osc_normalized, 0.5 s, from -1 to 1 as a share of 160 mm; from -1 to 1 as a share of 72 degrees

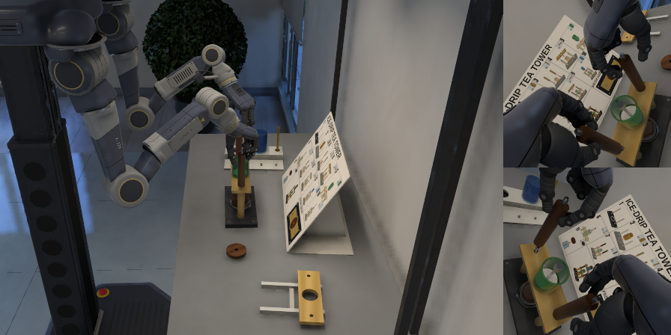R 444 -6 228, 0 -1 -100, 77 64 0, 35, tips 15 22 124, 23 72 126, 6 71 125, -10 40 66, -21 39 60. L 446 137 253, -1 0 -100, -76 65 0, 13, tips 15 -33 124, 24 -61 125, 7 -61 125, -10 -43 56, -22 -42 51. Base. Camera 384 -1288 939, 6 86 -50, 100 -6 2

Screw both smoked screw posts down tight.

[0.000, 0.000, 0.000, 0.000, 0.000, 0.000, 0.27, 0.000, 0.000, 0.000, 0.000, 0.000, 0.000, 0.000, 0.000, 0.000, 0.000, 0.000, 0.000, 0.000, 0.000, 0.000, 0.007, -0.005, -0.054, -0.021, -0.006, -0.001, 0.99, -0.007, 0.017, 0.007, 0.000, 0.000, 0.000, 0.000, 0.000, 0.000, 0.000, 0.000, 0.000, 0.000, 0.000, 0.000, 0.000, 0.000, 0.000]
